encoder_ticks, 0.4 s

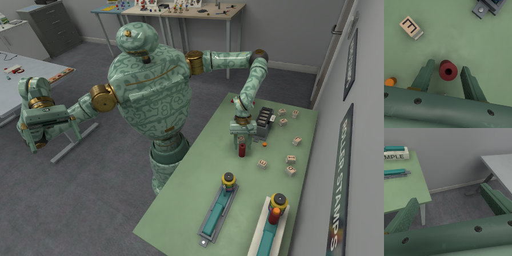R joints 12 76 61 138 -132 118 -33, 377 -403 386, 87 3 -49, 25 -88 40, 110. L joints 103 58 -102 116 -123 73 6, 509 220 65, 29 -20 -94, -57 -82 0, 48. Torso joints 271. Base. Camera 962 -195 805, -66 27 -70, 48 87 -12
2188,2917,2747,3614,549,3391,1678,110,3220,2703,891,3371,651,2883,2121,48,271,0,0,2048

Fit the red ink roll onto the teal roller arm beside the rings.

2188,2917,2747,3614,548,3391,1678,110,3220,2701,891,3372,647,2885,2126,25,271,0,0,2048
